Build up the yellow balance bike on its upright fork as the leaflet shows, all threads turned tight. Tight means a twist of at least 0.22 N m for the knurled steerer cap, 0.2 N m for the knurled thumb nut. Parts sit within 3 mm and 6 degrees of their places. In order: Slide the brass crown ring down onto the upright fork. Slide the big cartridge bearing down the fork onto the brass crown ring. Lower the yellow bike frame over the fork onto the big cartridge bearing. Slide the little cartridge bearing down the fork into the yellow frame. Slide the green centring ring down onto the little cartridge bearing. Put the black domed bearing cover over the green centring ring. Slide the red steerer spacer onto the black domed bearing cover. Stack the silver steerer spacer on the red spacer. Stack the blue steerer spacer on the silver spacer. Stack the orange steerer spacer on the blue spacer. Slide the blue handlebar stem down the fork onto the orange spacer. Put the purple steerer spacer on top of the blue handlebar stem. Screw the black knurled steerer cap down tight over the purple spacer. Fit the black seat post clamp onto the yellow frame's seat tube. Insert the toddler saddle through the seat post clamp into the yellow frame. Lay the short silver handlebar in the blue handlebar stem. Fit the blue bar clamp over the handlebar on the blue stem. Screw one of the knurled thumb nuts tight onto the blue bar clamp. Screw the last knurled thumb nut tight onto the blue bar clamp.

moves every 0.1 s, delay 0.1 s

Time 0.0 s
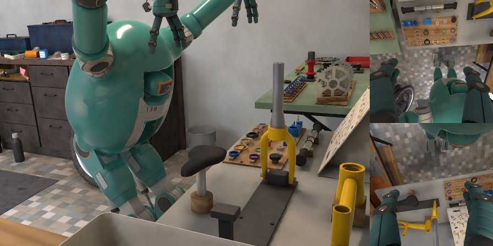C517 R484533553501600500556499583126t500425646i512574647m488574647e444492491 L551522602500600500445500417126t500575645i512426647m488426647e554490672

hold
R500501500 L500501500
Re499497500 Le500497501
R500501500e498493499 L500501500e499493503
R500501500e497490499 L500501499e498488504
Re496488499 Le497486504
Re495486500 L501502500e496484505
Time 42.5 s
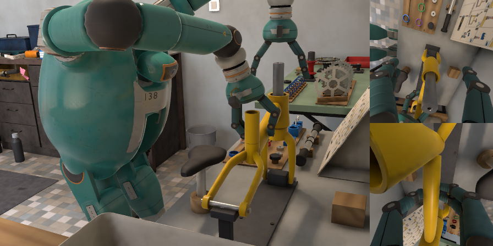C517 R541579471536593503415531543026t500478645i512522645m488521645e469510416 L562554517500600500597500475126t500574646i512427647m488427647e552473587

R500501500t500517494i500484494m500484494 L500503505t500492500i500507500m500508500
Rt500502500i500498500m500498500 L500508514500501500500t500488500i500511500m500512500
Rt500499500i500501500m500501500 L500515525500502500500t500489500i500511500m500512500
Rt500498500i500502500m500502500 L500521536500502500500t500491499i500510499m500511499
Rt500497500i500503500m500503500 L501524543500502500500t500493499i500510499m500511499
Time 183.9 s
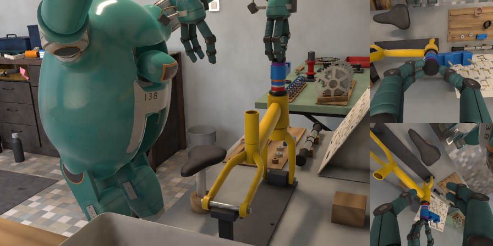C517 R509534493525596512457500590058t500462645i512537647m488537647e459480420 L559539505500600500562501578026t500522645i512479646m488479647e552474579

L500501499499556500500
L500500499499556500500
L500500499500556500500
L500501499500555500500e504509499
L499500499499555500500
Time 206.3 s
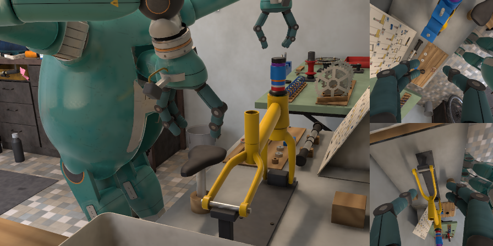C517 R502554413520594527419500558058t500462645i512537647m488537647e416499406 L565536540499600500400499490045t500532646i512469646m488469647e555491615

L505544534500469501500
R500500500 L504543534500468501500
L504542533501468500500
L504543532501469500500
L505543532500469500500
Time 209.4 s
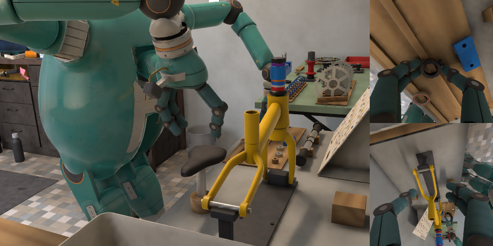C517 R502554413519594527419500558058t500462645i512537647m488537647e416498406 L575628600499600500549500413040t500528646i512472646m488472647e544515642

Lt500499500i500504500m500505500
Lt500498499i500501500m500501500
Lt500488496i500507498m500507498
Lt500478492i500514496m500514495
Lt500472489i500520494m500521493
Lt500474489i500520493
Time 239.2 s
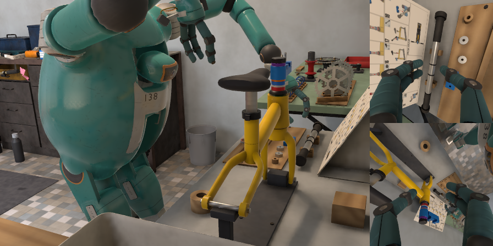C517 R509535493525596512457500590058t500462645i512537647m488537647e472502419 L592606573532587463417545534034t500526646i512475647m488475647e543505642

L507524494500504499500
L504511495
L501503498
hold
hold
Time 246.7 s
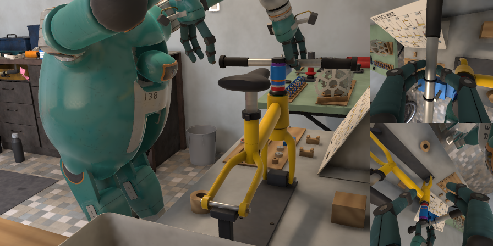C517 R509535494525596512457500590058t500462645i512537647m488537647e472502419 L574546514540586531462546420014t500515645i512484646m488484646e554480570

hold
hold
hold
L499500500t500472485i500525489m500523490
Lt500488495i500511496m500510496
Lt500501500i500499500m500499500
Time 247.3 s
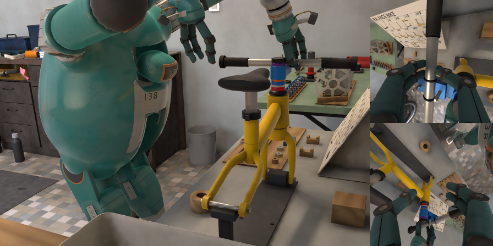C517 R509535493525596512457500590058t500462645i512537647m488537647e472502419 L574546514540586531462546419014t500515645i512484646m488484646e554481570

Lt500502500i500498500m500498500
Lt500502500i500497500m500497500
Lt500503500i500497500m500497500
Lt500507500i500494500m500494500
Lt500508500i500495500
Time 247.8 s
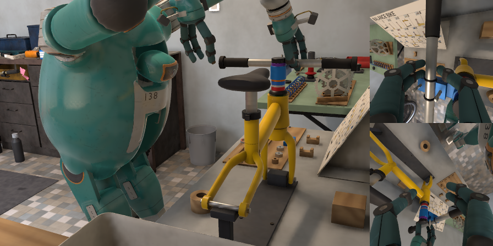C517 R509535494525596512457500590058t500462645i512537647m488537647e472502419 L574546514540586531462546419022t500519645i512480646m488480647e554481570

Lt500508500
Lt500506500
Lt500504500
L496492497501501499500
L491483494t500505500i500496500m500496500
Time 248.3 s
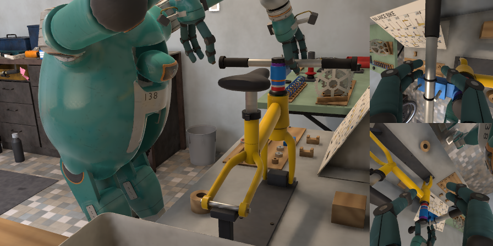C517 R509535494525596512457500590058t500462645i512537647m488537647e472502419 L574546514540586531462546420036t500529645i512476646m488476647e554481570

L490474499500503500500t500506500i500495500m500495500
L493470509499507502500
L499470526497512504500t500502500
L507474543497517505500t500498500
L511487552497521507500t500497500
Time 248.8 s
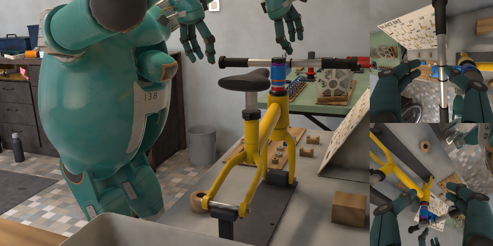C517 R509535493525596512457500590058t500462645i512537647m488537647e472502419 L572532521541588523450543425046t500534645i512471647m488471647e552474578

L512502553498523508500t500497500e495509573
L511522546500522508500e494516561
L508537537501521508500e495520548
L507545532502520507500
L507547531502519507500
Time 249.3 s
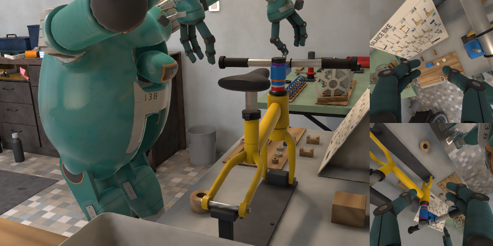C517 R509535493525596512457500590058t500462645i512537647m488537647e472502419 L578541545533594507418533452043t500531645i512471647m488471647e551480613

L507548531501519507500
L507548530501519507500
L507548530502519507500
L507548530502519507500
L508547530501519507500e493511515
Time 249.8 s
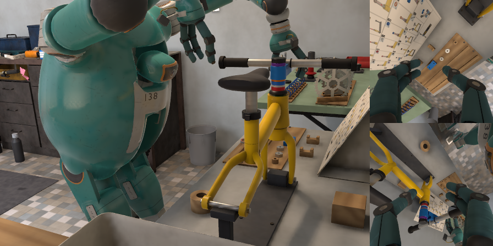C517 R509535494525596512457500590058t500462645i512537647m488537647e472502419 L582568562522598501403522486043t500531645i512471647m488471647e548492629

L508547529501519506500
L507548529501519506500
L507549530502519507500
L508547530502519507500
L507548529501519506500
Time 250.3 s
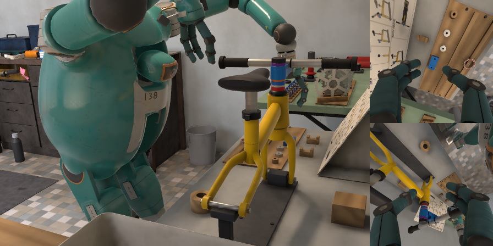C517 R509535494525596512457500590058t500462645i512537647m488537647e472502419 L587594578509600499403509522043t500531645i512471647m488471647e547500635

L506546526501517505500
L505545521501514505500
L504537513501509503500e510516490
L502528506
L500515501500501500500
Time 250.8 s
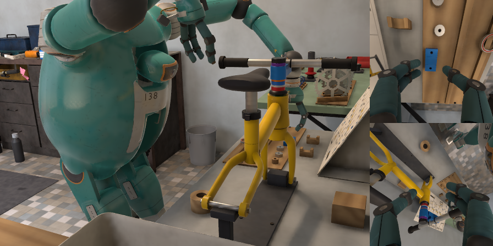C517 R509535494525596512457500590058t500462645i512537647m488537647e472502419 L590618589499600500411499545043t500531645i512471647m488471647e551510632

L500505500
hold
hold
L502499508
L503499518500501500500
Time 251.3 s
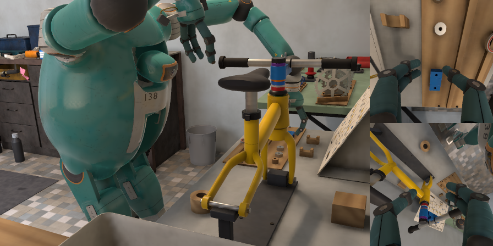C517 R509535493525596512457500590058t500462645i512537647m488537647e472502419 L590621590499600500411499546043t500531645i512471647m488471647e552512630

L505499524
L505500526500501500500
L504500524
L504500518
L502500510
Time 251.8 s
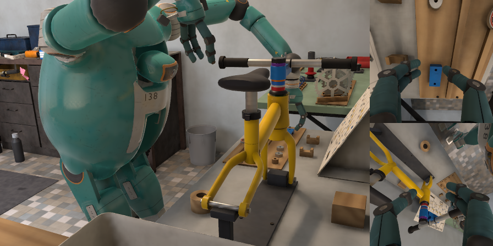C517 R509535494525596512457500590058t500462645i512537647m488537647e472502419 L593620602499600500412499547043t500531645i512471647m488471647e549512635

hold
hold
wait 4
L500501499
hold
hold
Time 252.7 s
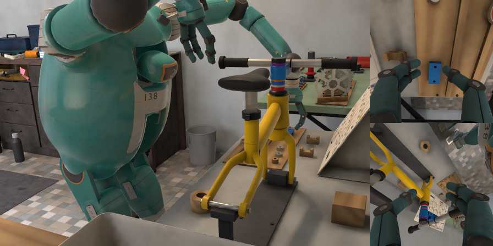C517 R509535494525596512457500590058t500462645i512537647m488537647e472502419 L593620603499600500412499547043t500531645i512471647m488471647e548512636

hold
L500499501500495500500
L500499502500488500500
L500498502500481500500
L501498502500476500500
L501498503500472500500e500496499
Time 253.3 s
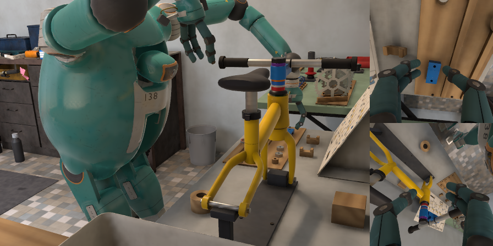C517 R509535494525596512457500590058t500462645i512537647m488537647e472502419 L593620604499600500405499532043t500531645i512471647m488471647e548511636

L501497503500470500500
L501497503500469500500
L500499504501469501500
L500498504501468501500
L500497503500468500500
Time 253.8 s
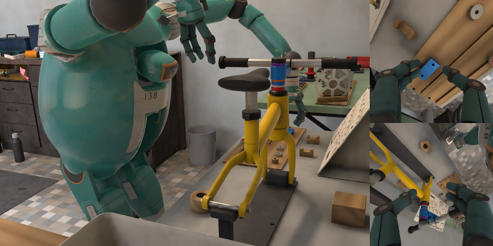C517 R509535494525596512457500590058t500462645i512537647m488537647e472502419 L594619606500600500403500476043t500531645i512471647m488471647e548510637

L500497503500468500500
L501497503500469500500
L501497503500469500500e501497499
L501497503500468500500
L500498503500469501500
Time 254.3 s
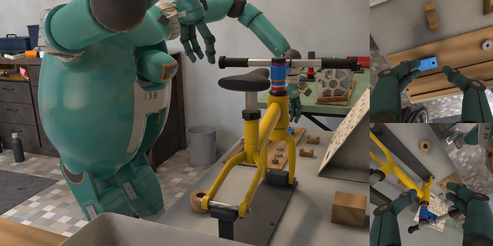C517 R509535494525596512457500590058t500462645i512537647m488537647e472502419 L594617607500600500429500429043t500531645i512471647m488471647e547509637

L500497503500469501500
L500498503500468500500
L501497503501468500500
L501497503501469501500
L501498503500469500500e500496499
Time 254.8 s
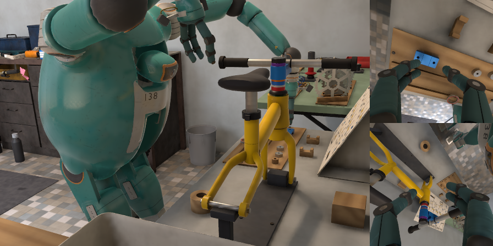C517 R509535494525596512457500590058t500462645i512537647m488537647e472502419 L594616609500600500482500402043t500531645i512471647m488471647e546508638

L501498503500469500500
L500497503500468500500
L499498504500468501500
L501497503500469501500
L501497503500469500500
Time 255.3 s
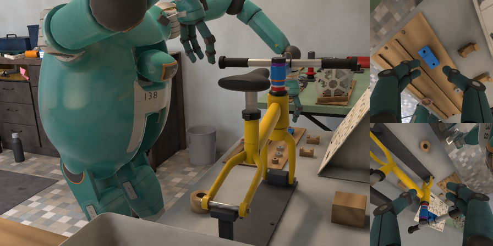C517 R509535493525596512457500590058t500462645i512537647m488537647e472502419 L594614611500600500547500412043t500531645i512471647m488471647e546506638

L501498503501469500500
L500502503501471500500
L500508502500476500500
L500515501500485500500e507505493
L500519501500493500500
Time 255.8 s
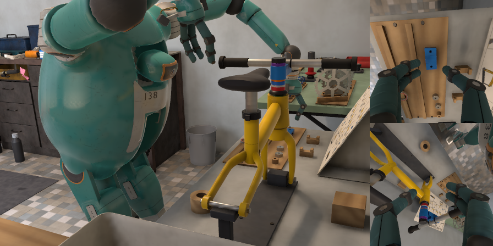C517 R509535494525596512457500590058t500462645i512537647m488537647e472502419 L595615612500600500586500448043t500531645i512471647m488471647e546506638

L501513500
hold
L500500500
hold
L500501500
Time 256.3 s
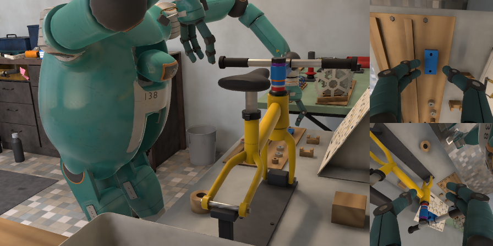C517 R509535494525596512457500590058t500462645i512537647m488537647e472502419 L595620613500600500589500454043t500531645i512471647m488471647e548509636

L499507499
L498512499
L498514500
L498514500
L500512499
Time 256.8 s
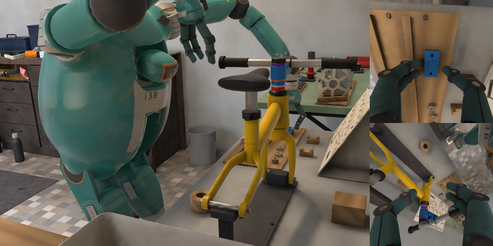C517 R509535493525596512457500590058t500462645i512537647m488537647e472502419 L594625612500600500589500454043t500531645i512471647m488471647e549511635

L500510500
L500506500
hold
hold
Lt500496500i500504500m500504500
Lt500489500i500511500m500511500
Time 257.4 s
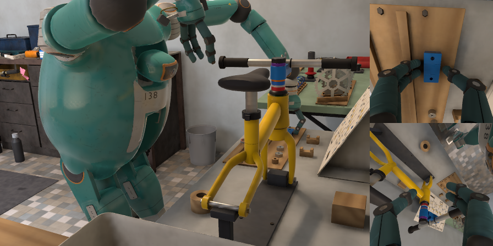C517 R509535494525596512457500590058t500462645i512537647m488537647e472502419 L594629612500600500589500453043t500531645i512471647m488471647e550514633

Lt500494499i500505499m500505499
Lt500498500i500502500m500502500
Lt500497499i500502499m500503499
Lt500486496i500510497m500511497
Lt500477491i500518494m500518494
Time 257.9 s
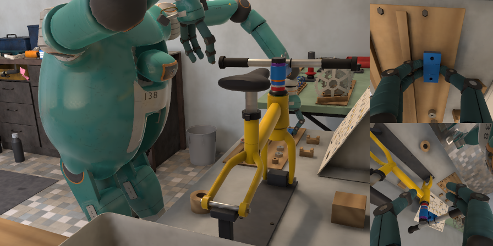C517 R509535494525596512457500590058t500462645i512537647m488537647e472502419 L594629612500600500589500453030t500524645i512477646m488477646e550514633

Lt500474489i500521493m500521493
Li500520493
hold
hold
L500488500
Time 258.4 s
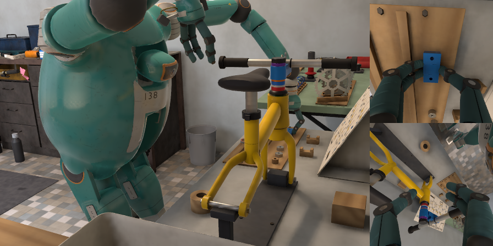C517 R509535494525596512457500590058t500462645i512537647m488537647e472502419 L594629612500600500589500453026t500522645i512479646m488479646e550514633

L499475499
L497464491
L493459482
L490455474
L487455468500500501500
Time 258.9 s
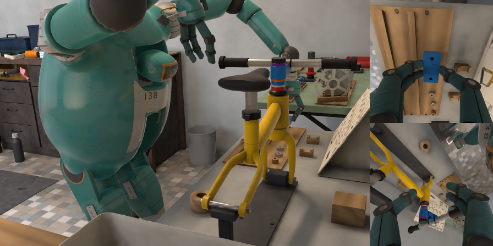C517 R509535494525596512457500590058t500462645i512537647m488537647e472502419 L592612607500600500589500454026t500522645i512479646m488479646e546505638

L486455466
Re500500499 L486455465e494483501
L487456466
L487456466
L486455466
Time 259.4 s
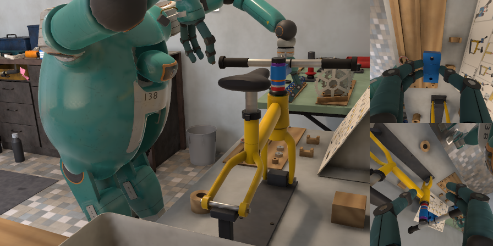C517 R509535493525596512457500590058t500462645i512537647m488537647e472502419 L584588588500600500589500454026t500522645i512479646m488479646e542496640

L486456466
L486455465
L487455465500499501500
L487456465e507484483
L486456465e507480480
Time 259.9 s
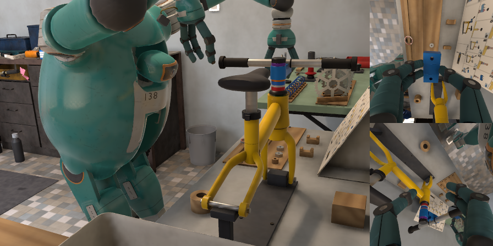C517 R509535494525596512457500590058t500462645i512537647m488537647e472502419 L576563569500600500589500455026t500522645i512479646m488479646e543490636

L486456466501500500500e508482478
L487455466e507481477
L488459464
L490460460
L494470454500499500500
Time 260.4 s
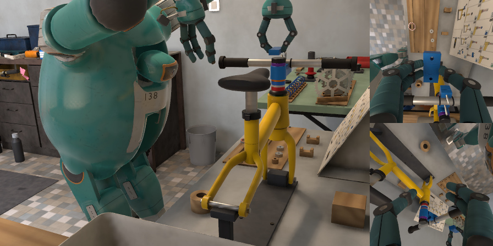C517 R509535494525596512457500590058t500462645i512537647m488537647e472502419 L568539550500600500589500455026t500522645i512479646m488479646e546479623

L498478448
L501487446
L504494450
L504503464e505496465
L502509479499500500500
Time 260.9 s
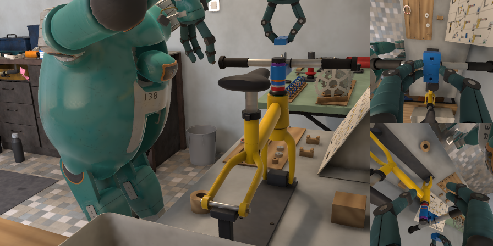C517 R509535493525596512457500590058t500462645i512537647m488537647e472502419 L566530523500600501590501456026t500522645i512479646m488479646e551473598

L501507491
hold
hold
hold
hold
L498505500499499501500
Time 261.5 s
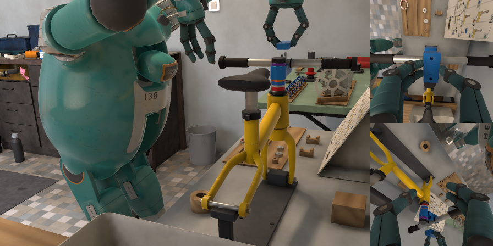C517 R509535494525596512457500590058t500462645i512537647m488537647e472502419 L567533519500600500590500456026t500522645i512479646m488479646e552473592

L497511500499498502500
L498511501
L500509500
L500508500
L500508500
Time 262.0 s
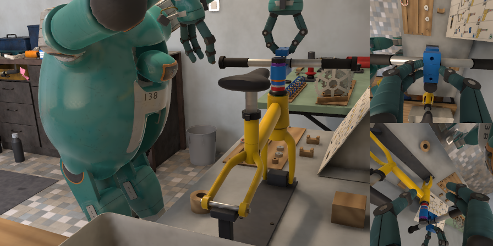C517 R509535494525596512457500590058t500462645i512537647m488537647e472502419 L566537519498600499590501457026t500522645i512479646m488479646e553475593

L500508500
L500508500
hold
hold
hold
Lt500481493i500515496m500516495
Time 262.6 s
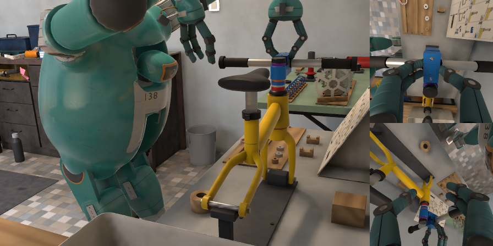C517 R509535494525596512457500590058t500462645i512537647m488537647e472502419 L566541519498600499590501457026t500522645i512479646m488479646e554476593

Lt500494498i500505499m500506499
Lt500501500i500499500m500499500
Lt500502500i500498500m500498500
L500501500t500503500i500497500m500497500
Lt500504500i500496500m500496500
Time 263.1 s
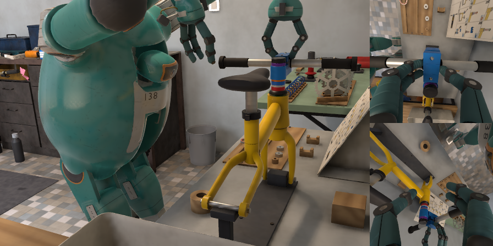C517 R509535494525596512457500590058t500462645i512537647m488537647e472502419 L566541519498600499590501457031t500524645i512476646m488476647e554476593

Lt500507501i500495500m500494500
Lt500508501
Lt500508501i500497500
Li500498500
L500498500t500504500
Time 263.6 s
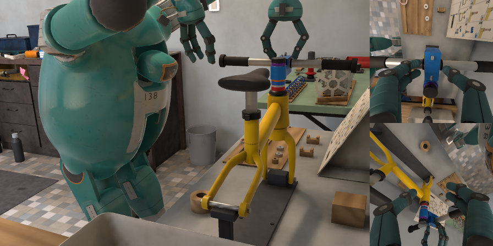C517 R509535494525596512457500590058t500462645i512537647m488537647e472502419 L566541519498600499590501457044t500532645i512471647m488471647e554476593

L500489500
L501481503t500497500i500504500m500505500
L503482516t500490500i500505500m500506500
L504490531t500490500i500505500
L505503542500499500500t500495500i500504500m500504500
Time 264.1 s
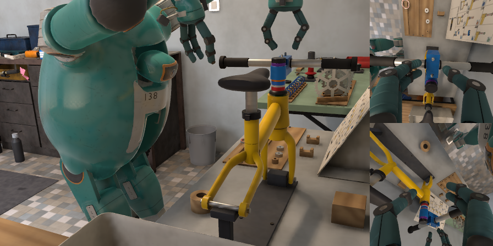C517 R509535493525596512457500590058t500462645i512537647m488537647e472502419 L567534524498600499590501457038t500529646i512474647m488474647e552475596

L506517546t500498499m500503499
L505533539t500492498i500507499m500508498e495513534
L503543527500499500500t500496499i500502499m500503499e498513523
L502549518t500492498i500506498m500506498
L501552514501499500500t500503501i500498501m500496501
